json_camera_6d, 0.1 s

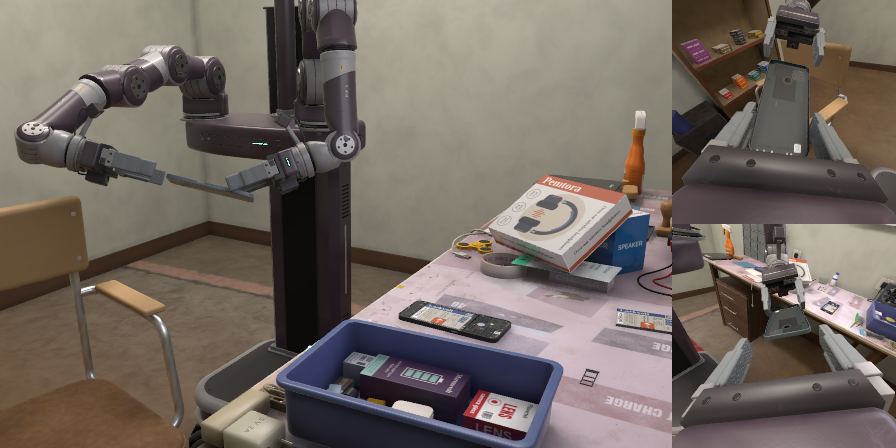R -348 -97 1220, 97 25 8, 10 -8 -99, 94. L -194 -72 1230, -92 36 -14, -11 10 99, 76. Camera 423, -1 -96 -28
{"right": {"position": [-0.348, -0.097, 1.220], "rotation": [0.238, -0.966, 0.105, 0.104, -0.083, -0.991], "gripper": 0.094}, "left": {"position": [-0.194, -0.072, 1.230], "rotation": [-0.370, -0.928, 0.048, -0.109, 0.095, 0.989], "gripper": 0.076}}

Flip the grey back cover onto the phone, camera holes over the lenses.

{"right": {"position": [-0.342, -0.095, 1.220], "rotation": [0.238, -0.966, 0.106, 0.104, -0.083, -0.991], "gripper": 0.094}, "left": {"position": [-0.194, -0.072, 1.230], "rotation": [-0.370, -0.928, 0.048, -0.109, 0.095, 0.989], "gripper": 0.072}}
